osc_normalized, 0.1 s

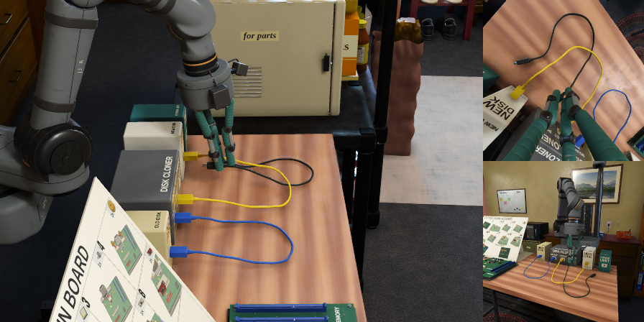R 480 109 928, 16 -1 -99, 99 -4 16, 14. Camera 543 -1189 1727, -2 85 -52, 100 1 -2

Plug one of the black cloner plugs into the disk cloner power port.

[-0.056, -0.035, -0.041, -0.001, 0.001, 0.017, 1.00]
